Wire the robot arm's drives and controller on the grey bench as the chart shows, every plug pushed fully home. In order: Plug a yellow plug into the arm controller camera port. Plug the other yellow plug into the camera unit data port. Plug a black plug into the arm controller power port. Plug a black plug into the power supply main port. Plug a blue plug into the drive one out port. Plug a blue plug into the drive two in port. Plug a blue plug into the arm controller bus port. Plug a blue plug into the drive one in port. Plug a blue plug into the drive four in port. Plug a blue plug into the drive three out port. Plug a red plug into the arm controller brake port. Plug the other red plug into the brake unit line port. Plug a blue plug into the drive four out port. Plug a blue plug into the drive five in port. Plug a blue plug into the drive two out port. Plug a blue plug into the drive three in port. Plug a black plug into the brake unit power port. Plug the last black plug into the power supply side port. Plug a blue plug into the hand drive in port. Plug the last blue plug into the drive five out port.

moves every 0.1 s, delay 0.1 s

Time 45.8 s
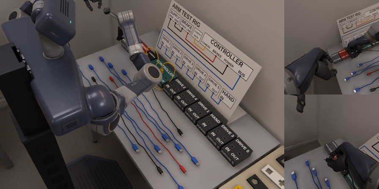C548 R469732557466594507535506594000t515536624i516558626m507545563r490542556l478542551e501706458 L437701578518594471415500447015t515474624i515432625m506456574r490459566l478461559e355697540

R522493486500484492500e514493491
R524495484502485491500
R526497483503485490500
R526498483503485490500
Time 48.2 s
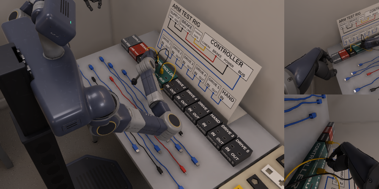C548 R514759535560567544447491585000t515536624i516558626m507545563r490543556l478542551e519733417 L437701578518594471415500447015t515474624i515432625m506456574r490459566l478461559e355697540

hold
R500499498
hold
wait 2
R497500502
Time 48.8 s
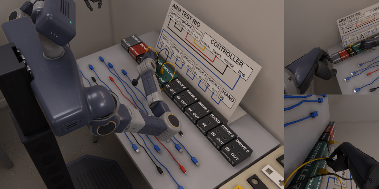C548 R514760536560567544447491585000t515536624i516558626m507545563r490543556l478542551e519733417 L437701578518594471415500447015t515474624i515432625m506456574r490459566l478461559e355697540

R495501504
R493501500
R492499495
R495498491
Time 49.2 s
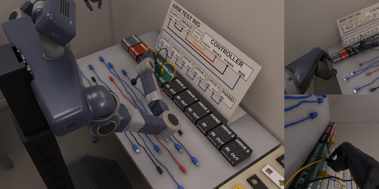C548 R512760537560567544448491585000t515536624i516558626m507545563r490543556l478542551e518734419 L437701578518594471415500447015t515474624i515432625m506456574r490459566l478461559e355697540

R500499489
R504500491
R507500493
R508500498
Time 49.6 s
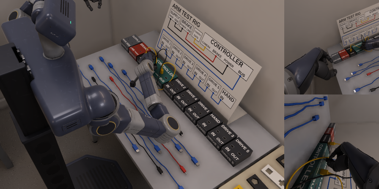C548 R512760533560567544447491585000t515536624i516558626m507545563r490543556l478542551e518735415 L437701578518594471415500447015t515474624i515432625m506456574r490459566l478461559e355697540

R508499502
R503498506
R499498507
R498498504
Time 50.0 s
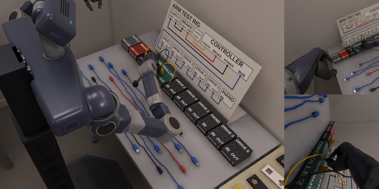C548 R515760534560567544447491585000t515536624i516558626m507545563r490543556l478542551e519734416 L437701578518594471415500447015t515474624i515432625m506456574r490459566l478461559e355697540

hold
hold
hold
hold
R499500499
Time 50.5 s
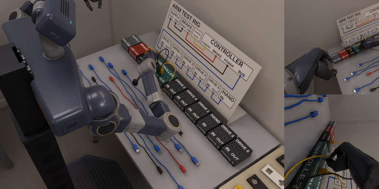C548 R515760536560567544447491585000t515536624i516558626m507545563r490543556l478542551e519734417 L437701578518594471415500447015t515474624i515432625m506456574r490459566l478461559e355697540

R499501500
R500502500
R500503499
R500504498
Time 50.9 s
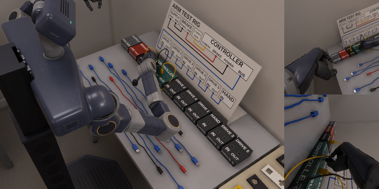C548 R515761536560567544447491585000t515536624i516558626m507545563r490543556l478542551e519734417 L437701578518594471415500447015t515474624i515432625m506456574r490459566l478461559e355697540

R501505498t503527488i505473487
R501505498
R501504498500500500500
hold
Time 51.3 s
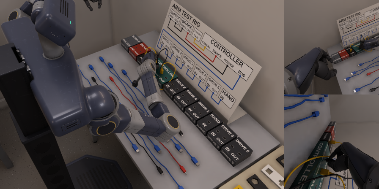C548 R514761536560566545447491584000t514537624i516558626m507545563r490543556l478542551e518735417 L437701578518594471415500447015t515474624i515432625m506456574r490459566l478461559e355697540

hold
hold
R501503498500500501500t506535482i507465480
R501504498501500501500t506537481i508463479
R502506497502500501500i508463478
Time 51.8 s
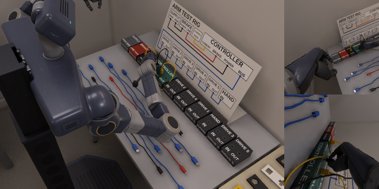C548 R514761536559566546447490584000t513537624i516558626m507545563r490543556l478542551e518735416 L437701578518594471415500447015t515474624i515432625m506456574r490459566l478461559e355697540

R503508496503500502500t507537480
R504509496503501502500
R505511495503501502500
R505514495503501502500
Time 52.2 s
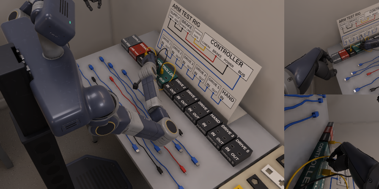C548 R514763535558565550447484583000t511539623i516559626m507545563r490543556l478542551e517738414 L437701578518594471415500447015t515474624i515432625m506456574r490459566l478461559e355697540

R506515495502501501500
R506512496501501501500
Rt512531483i509459477
hold
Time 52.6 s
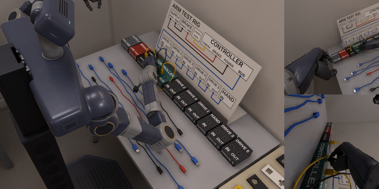C548 R514765535556563553447478582000t507543621i515562626m507545563r490543556l478542551e514741410 L437701578518594471415500447015t515474624i515432625m506456574r490459566l478461559e355697540

hold
hold
R503503500493501497500t512530485i508460479
R500499503489501494500t511520491i506468485m500500502r500499502l500500501
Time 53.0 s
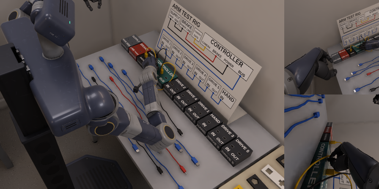C548 R514765535557564553447479582000t507543621i515562626m507545563r490543556l478542551e514742410 L437701578518594471415500447015t515474624i515432625m506456574r490459566l478461559e355697540

R500499502t509500500i502489496m500499503r500498506l501498503
Rt507487502i499506499m500499509r500497507l501498507
R501501499t507486502i499509500m500499505r500499507
Rt504487501i498510500
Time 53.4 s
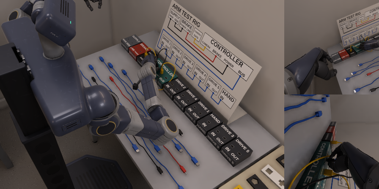C548 R514765536560565547447489584005t514533624i516562625m507544569r490540562l479539556e517738415 L437701578518594471415500447015t515474624i515432625m506456574r490459566l478461559e355697540

Rt501494500i499505500m500500502r500500502l500500502
Rt501496500i500501500r500500502
Ri500499500r500500501
Rt501498501m499500502 L501500498
R496493495i500499500 L511505484498501499500
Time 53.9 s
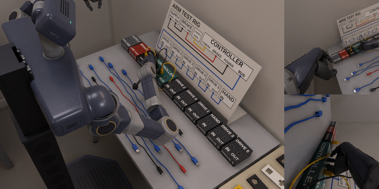C548 R514764536560565547447489584016t515525624i515569625m507544572r490540566l479539559e517738415 L437701578518594471415500447015t515474624i515432625m506456574r490459566l478461559e355697540

R491486491m500500502 L523510467496503497500e508522503
R487476489501501501500t500501500 L529513459496504497500e511528504
R487468489503503502500 L530514459496503497500e510522503
R487463488507506504500t499502500 L530514459495503497500e509516503
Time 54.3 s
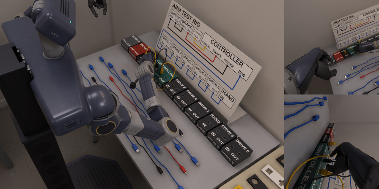C548 R511759533560565547447488584017t516524625i515568625m506543574r490540566l479539559e517738414 L446705567520592466413500450015t515474624i515432625m506456574r490459566l478461559e358704541

R488459485510508507500e493509495 L531513458495504497500e510514504
R493461479511508508500e492511489 L531513458495504497500e512513505
R499466473511508508500e489515483 L530514458495504497500e513513505
R504472468511508509500e486519477 L530514459495504496500e514513506
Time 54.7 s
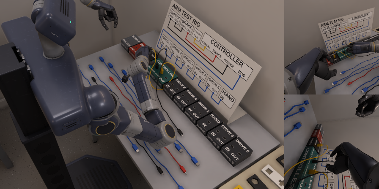C548 R506741526559564549458472586015t515526625i515568625m507543574r490540566l479539559e514741411 L460711548522588458411501455015t515474624i515432625m506456574r490459566l478461559e362711542

R507476465511508509500e484519473 L531514459495503496500
R512480461511508510500e480519467 L530514459496503497500
R515485456511507510500e474520461 L530513459496504497500
R518489453510507511500 L530513458495504497500
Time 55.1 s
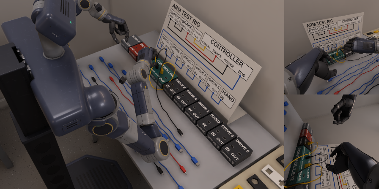C548 R509730511556564553474452584015t515526625i515568625m507543574r490540566l479539559e506750398 L473718530523584451408502460015t515474624i515432625m506456574r490459566l478461559e370716545

R519489452509506512500 L530514458495503497500
R519489452508506512500 L530514459495503496500
R519490451507506513500 L530514459495503496500e532512506
R519490451507506514500e476500467 L530514459495503497500e535510506
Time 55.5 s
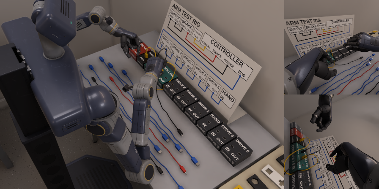C548 R518725490550565558492437577015t515526625i515568625m507543574r490540566l479539559e492757381 L487724511524579443406503465015t515474624i515432625m506456574r490459566l478461559e382721549

R520490452506505514500e483495467 L531514459495503497500e538512503
R520491452504505515500 L531515460495502497500
R520491451502505515500 L530515460495502497500
R520490452501505515500 L530514460495500498500
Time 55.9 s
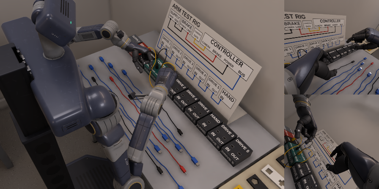C548 R526721469540569560514431571015t515526625i515568625m507543574r490540566l479539559e482756367 L501731493524573436405504470015t515474624i515432625m506456574r490459566l478461559e399727550

R520490452501505516500 L530514460495498499500e542516488
R520489452499506516500 L530515460497496500500e545514484
R520489453498506516500 L530515460500494502500e548513480
R520489453497505515500 L528516462501493502500e547511477
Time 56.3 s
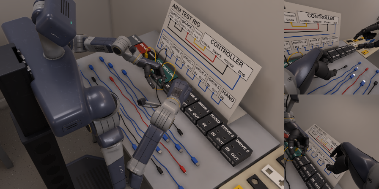C548 R535716448528577558535436568015t515526625i515568625m507543574r490540566l479539559e482749354 L515737474526568431405503468015t515474624i515432625m506456574r490459566l478461559e418734545

R520489453496505515500 L526518465502493502500
R520488454495506515500 L523521469503493503500
R519488454495507514500e507468476 L520525473503493503500
R519488454494507513500e507471481 L515531479502493502500
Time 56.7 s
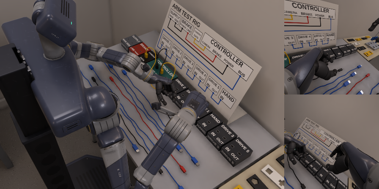C548 R544712426513584552555450567015t515526625i515568625m507543574r490540566l479539559e486737343 L527745458528571435408500460015t515474624i515432625m506456574r490459566l478461559e437738534

R519488454494507513500e513476490 L509537485502493502500
R519489455493507513500 L506540489502495501500
R519489455492507513500 L505540491502497501500e498513485
R519489455492507513500 L502527494e499507491
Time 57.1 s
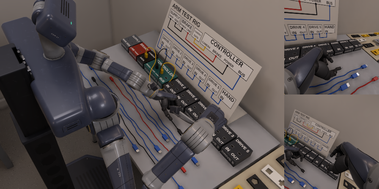C548 R552707405500590543571469564015t515526625i515568625m507543574r490540566l479539559e490725336 L532761450532574440412499452015t515474624i515432625m506456574r490459566l478461559e441744524

R519489455492508512500 L500509498e499502496
R519489455492508511500 L499500501e500500499
R518489456492508511500 Le501500500
R511492471494506507500
